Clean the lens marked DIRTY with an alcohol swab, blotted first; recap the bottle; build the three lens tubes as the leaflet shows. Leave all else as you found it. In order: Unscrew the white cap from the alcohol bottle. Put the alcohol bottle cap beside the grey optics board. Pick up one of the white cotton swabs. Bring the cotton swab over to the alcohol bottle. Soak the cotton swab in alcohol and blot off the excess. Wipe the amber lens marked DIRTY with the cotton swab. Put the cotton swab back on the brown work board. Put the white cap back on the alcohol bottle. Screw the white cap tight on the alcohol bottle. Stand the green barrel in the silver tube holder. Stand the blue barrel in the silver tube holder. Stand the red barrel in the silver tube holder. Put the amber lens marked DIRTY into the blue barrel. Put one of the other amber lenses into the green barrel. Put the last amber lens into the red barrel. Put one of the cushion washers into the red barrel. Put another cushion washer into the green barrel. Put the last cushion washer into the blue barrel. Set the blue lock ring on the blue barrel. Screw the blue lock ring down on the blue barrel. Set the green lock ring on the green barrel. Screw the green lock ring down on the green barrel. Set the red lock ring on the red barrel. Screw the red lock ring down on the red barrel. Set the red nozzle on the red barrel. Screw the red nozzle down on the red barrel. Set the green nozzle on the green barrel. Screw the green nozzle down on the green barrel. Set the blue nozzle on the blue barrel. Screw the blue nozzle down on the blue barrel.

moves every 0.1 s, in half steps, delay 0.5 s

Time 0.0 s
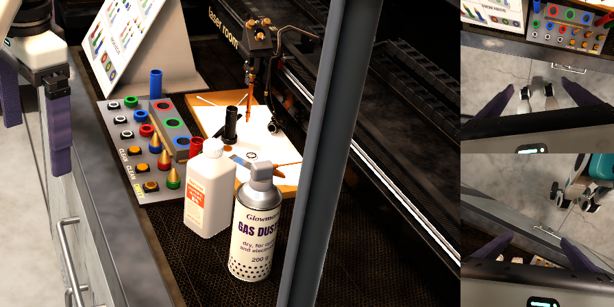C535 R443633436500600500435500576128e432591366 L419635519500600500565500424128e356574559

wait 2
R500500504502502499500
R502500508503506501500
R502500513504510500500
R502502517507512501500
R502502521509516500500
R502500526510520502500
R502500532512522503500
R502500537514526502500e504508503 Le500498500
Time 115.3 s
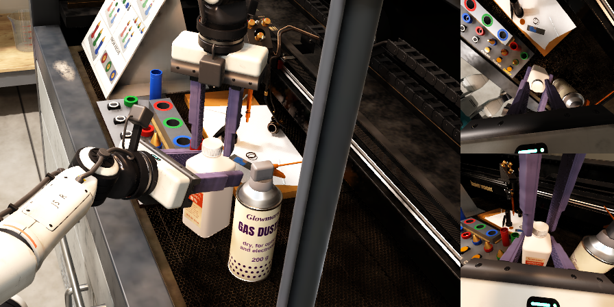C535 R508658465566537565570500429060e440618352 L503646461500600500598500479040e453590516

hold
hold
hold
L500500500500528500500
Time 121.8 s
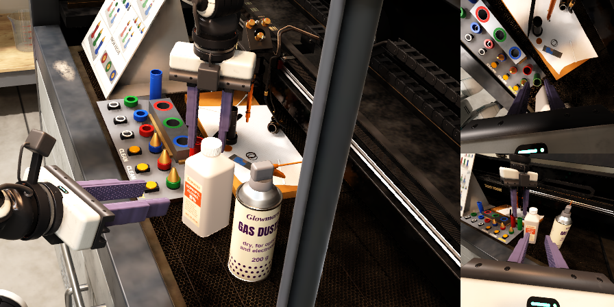C535 R483650433566537565570500429041e408609322 L501660482500600501599500485038e450598537

hold
hold
L500500500498500501477
hold
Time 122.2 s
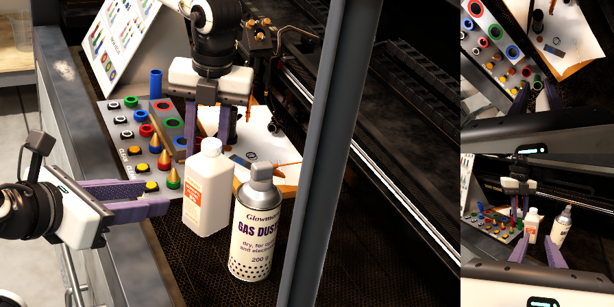C535 R483649433566537565570500429041e408609322 L500667482500600501599500485038e451602538

hold
hold
hold
hold
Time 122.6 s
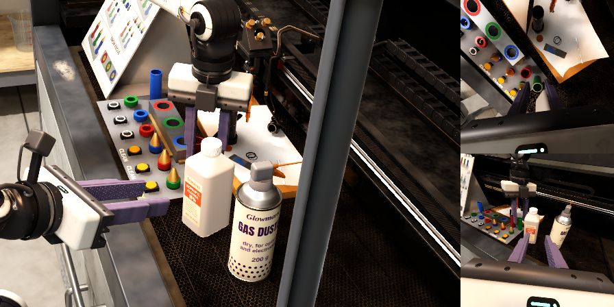C535 R483649433566537565570500429041e408609322 L500669482500600501599500485038e451603538

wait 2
L500494500
L500486500
L500478500
L500468500
L501442502
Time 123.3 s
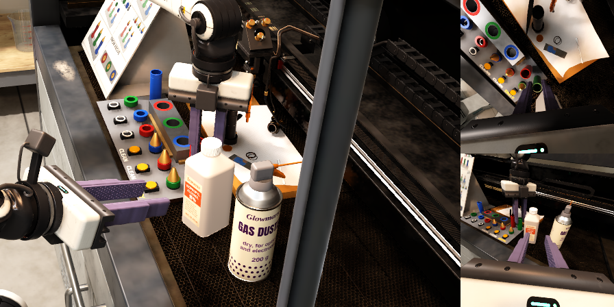C535 R483649433566537565570500429041e408609322 L500669482499600500599501485024e450603538

L498416505
L495396512
L491388522e487438504
L484388537
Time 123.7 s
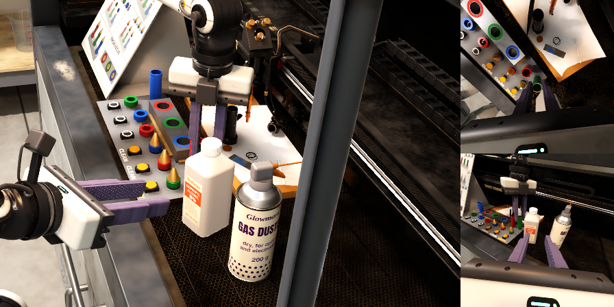C535 R483649433566537565570500429041e408609322 L500666482499600500599501485024e450602538

L478396551e472438525
L470414570e458438545
L464436586e445444560
L460480595e440474574
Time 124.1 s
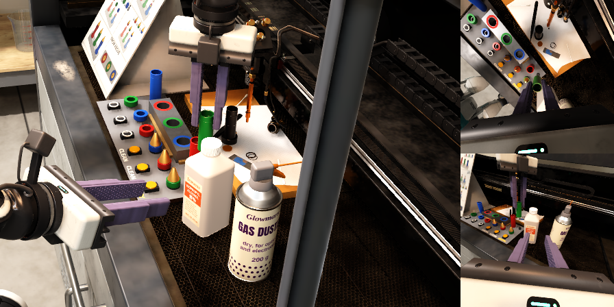C535 R483649433566537565570500429041e408609322 L500646484500600500599500485024e450594538

L459522598e444508581
L464562586
L473588567
L480604545
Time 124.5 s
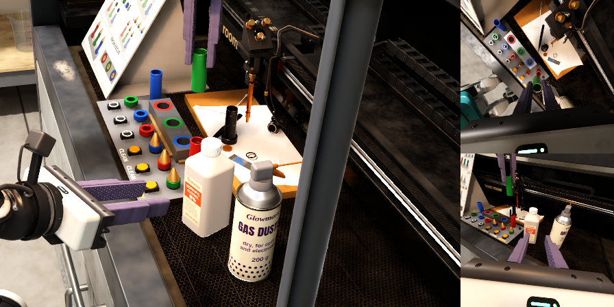C535 R483649433566537565570500429041e408609322 L494625497500600500599500485024e443580545

L487604529
L494586516
L498562505
L498538501
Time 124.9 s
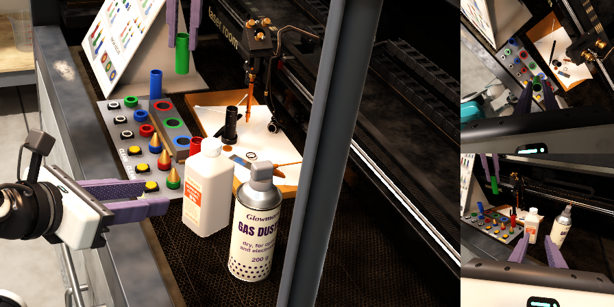C535 R483649433566537565570500429041e408609322 L487633517500600500599500485024e431580562

L498520501
L501508502
hold
hold
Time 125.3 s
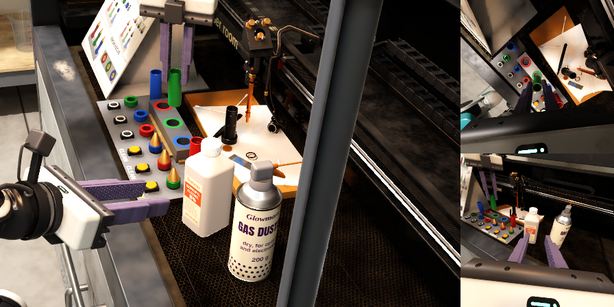C535 R483649433566537565570500429041e408609322 L484653523499600500599501485024e427590570

hold
hold
L499500498
L499506498
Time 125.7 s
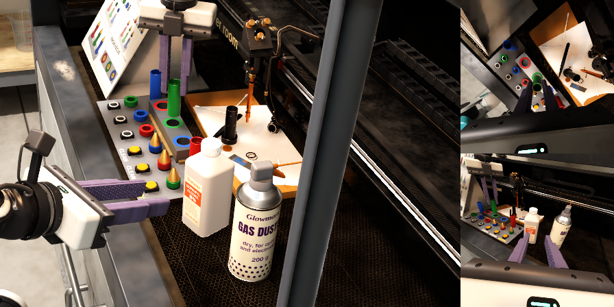C535 R483649433566537565570500429041e408609322 L484657523499600500599501485024e426593571

L499510498
L500510500
L500510500
L500510500e496496502
L500510500
L500510500
L500510500
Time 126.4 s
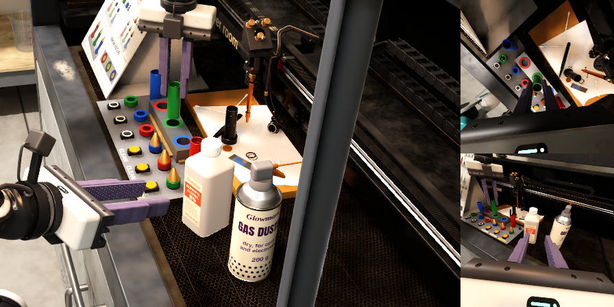C535 R483649433566537565570500429041e408609322 L484659523499600500599501485024e427593571

L500510500
L499510498
L500510500
L500510500
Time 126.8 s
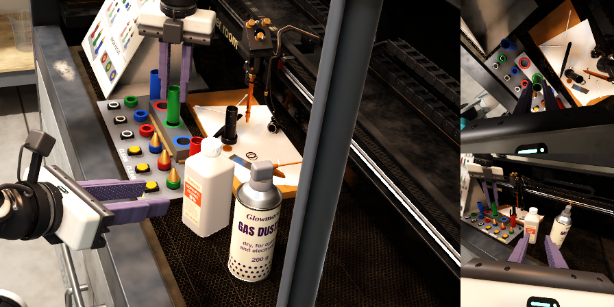C535 R483649433566537565570500429041e408609322 L484661523499600500599501485024e426593571

L500510500
L500510500
L500510500
L500510500
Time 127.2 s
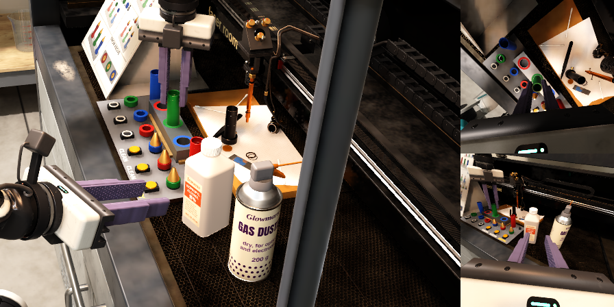C535 R483649433566537565570500429041e408609322 L484663523499600500599501485024e427594571

L500510500
L500508500499500498512
L500504500
hold
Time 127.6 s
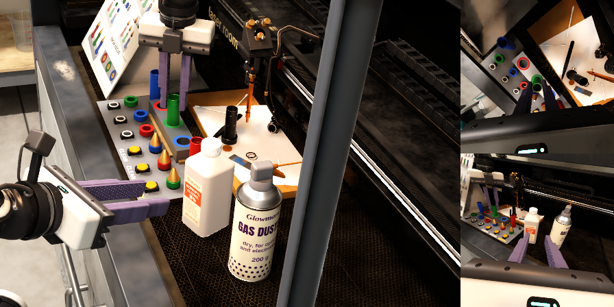C535 R483649433566537565570500429041e408609322 L484666523499600500599501485024e427595571

hold
hold
hold
hold
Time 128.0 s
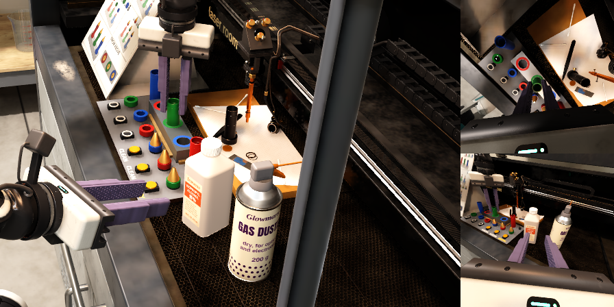C535 R483649433566537565570500429041e408609322 L484668523500600500599500485024e427596571

hold
L500492500
L500482500
L500472500
L499464503503498501500
L492460520507496501500
L484464541512492501500
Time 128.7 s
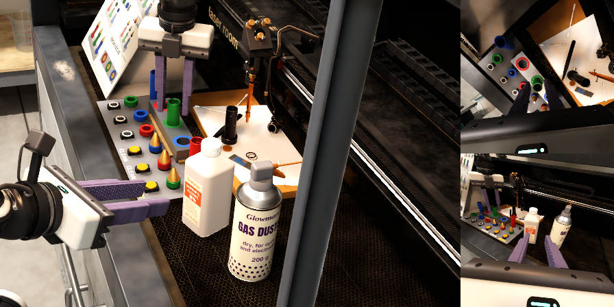C535 R483649433566537565570500429041e408609322 L484668523500600500599500485036e426596571

L473480571515488499500
L465494593518486500500
L464506595518486500500
L469510582515488499500e457506526
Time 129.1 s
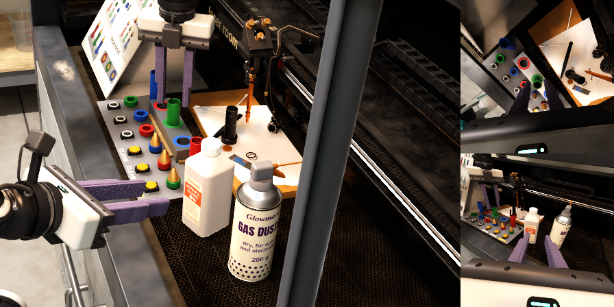C535 R483649433566537565570500429041e408609322 L484662523500600500599500485036e426594571

L476510561511490499500
L484506541509492500500
L492506524507496501500
L495504513504498500500
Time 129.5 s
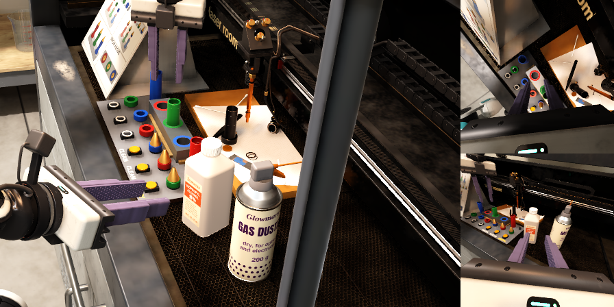C535 R483649433566537565570500429041e408609322 L480657534500600509600501492036e419593576

L495502509
L498502505
hold
L500500500
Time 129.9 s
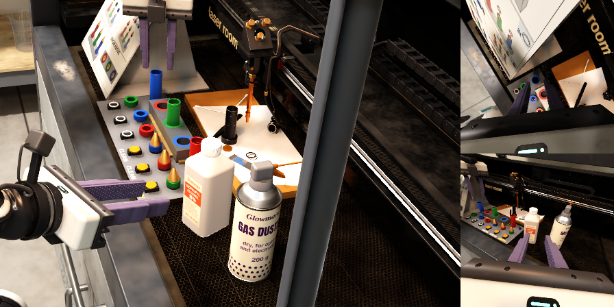C535 R483649433566537565570500429041e408609322 L474659551500598519600500501036e412595581

hold
hold
L500518500
L500536500
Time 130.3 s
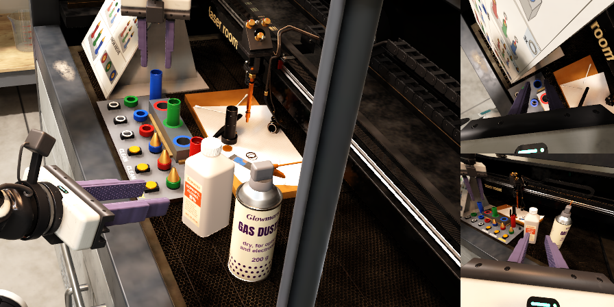C535 R483649433566537565570500429041e408609322 L473659554500598521600500502036e411595581

L500540500
L500534500
L500524500
L500514500
hold
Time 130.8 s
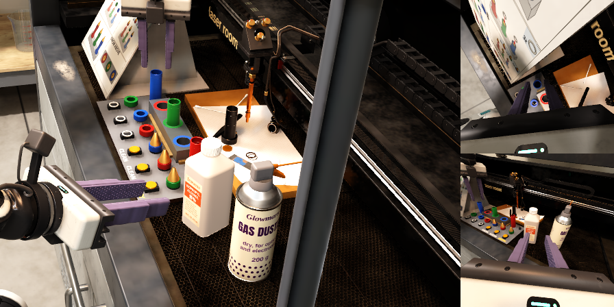C535 R483649433566537565570500429041e408609322 L473661554500598521600500502036e411596581

hold
L500498500500500500480
hold
hold
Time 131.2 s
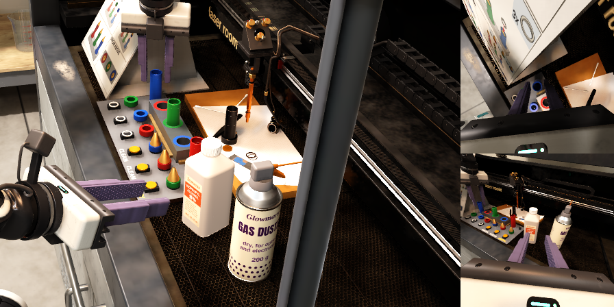C535 R483649433566537565570500429041e408609322 L473668554499598521600500502036e411598581

hold
hold
hold
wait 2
L500494500502500499490
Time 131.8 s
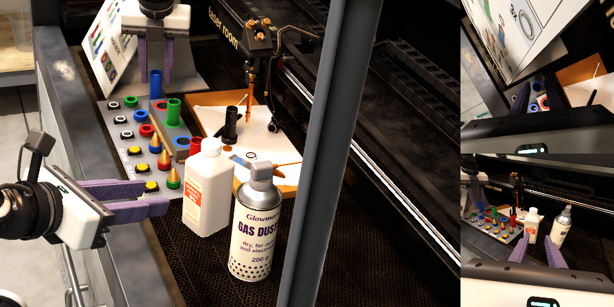C535 R483649433566537565570500429041e408609322 L473669554500598521600500502036e411598581

L500488500
L500478500500500500500
L501468497
L503442492
L506416481e513468489
L517406458e534456474
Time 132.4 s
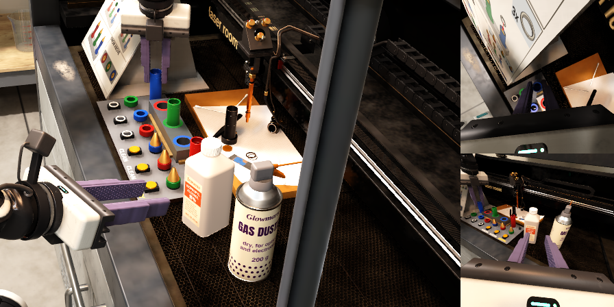C535 R483649433566537565570500429041e408609322 L473668554500598522600500502024e411598581

L526412434e553450458
L535432412
L539456398
L543486392
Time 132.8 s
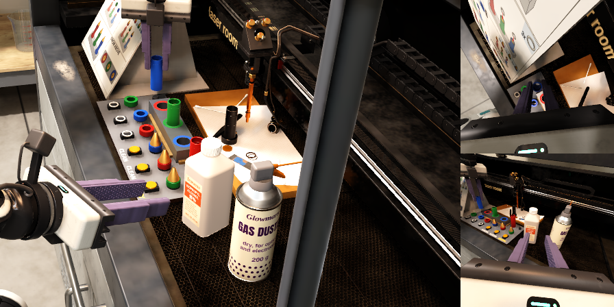C535 R483649433566537565570500429041e408609322 L473658552500598522600499502024e411596581

L545510391
L540540400
L534564414
L523570447
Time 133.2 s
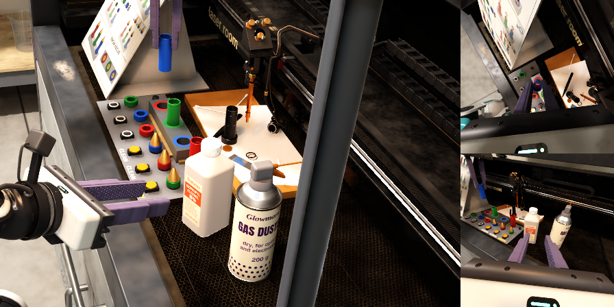C535 R483650433566537565570500428041e409609322 L478642539500598522600500502024e421586573

L512560474e518518482
L505540491
L501520497
L501508502
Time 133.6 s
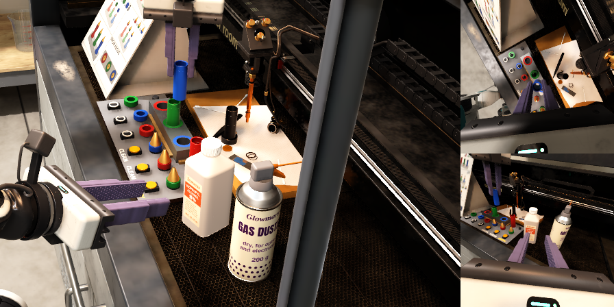C535 R483650433566537565570500428041e409609322 L488645514499597522600501502024e437583556

L499502503
hold
hold
hold
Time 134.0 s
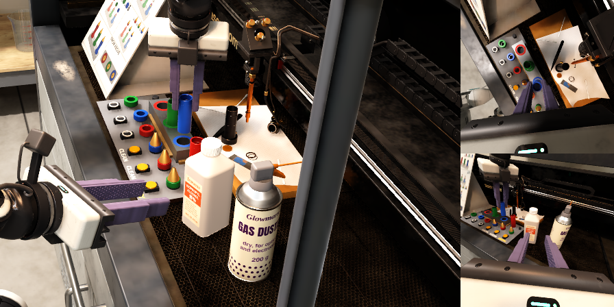C535 R483649433566537565570500429041e408609322 L490656508500598522600500502024e442587550

L500502500
L500506500
L500510500
L500510500
L500510500
L500510500
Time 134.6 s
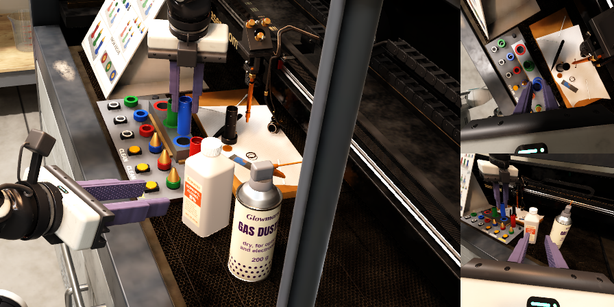C535 R483649433566537565570500429041e408609322 L490657508500598522600500502024e442588551

L500512500
L498512501
L498510501
L499510498
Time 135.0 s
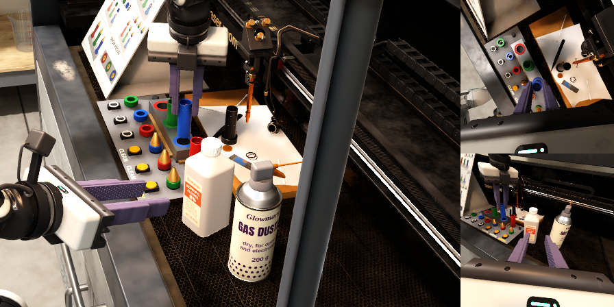C535 R483649433566537565570500429041e408609322 L490659508500598522600500502024e442588551

L499510498
L500512500
L500516500
L500520500
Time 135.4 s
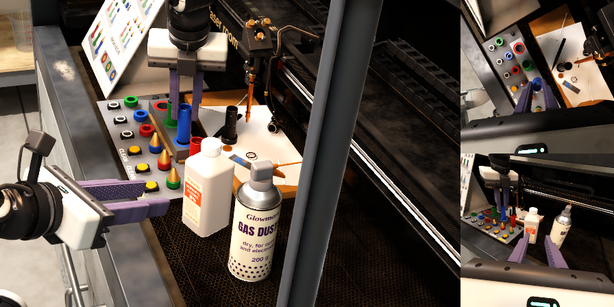C535 R483649433566537565570500429041e408609322 L490661508500598522600500502024e442590551

L501500502
hold
hold
hold
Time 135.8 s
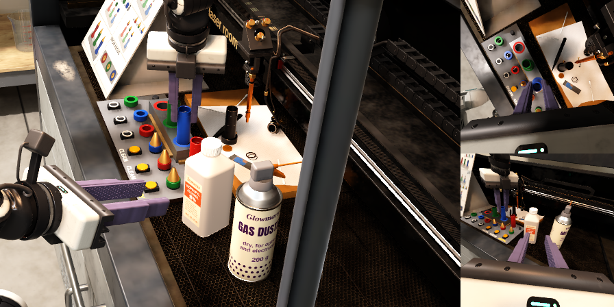C535 R483649433566537565570500429041e408609322 L490662508500598522600499502024e443590551

hold
hold
L500488500
L500478500
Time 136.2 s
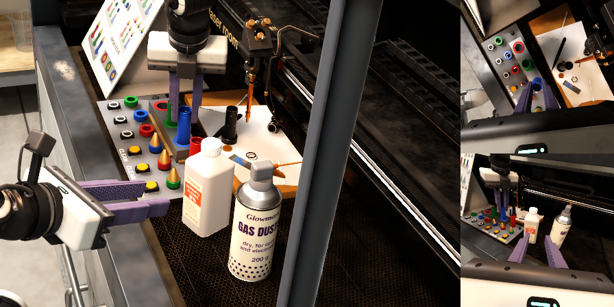C535 R483650433566537565570500428041e408609322 L490662508500598522600500502024e443590551

L500476500
L501484502
L501490502
L500492500
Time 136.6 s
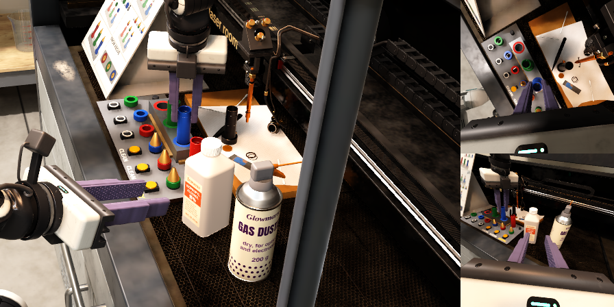C535 R483649433566537565570500429041e408609322 L490662508500598522600500502024e443590551

hold
hold
hold
L501508497496500500500
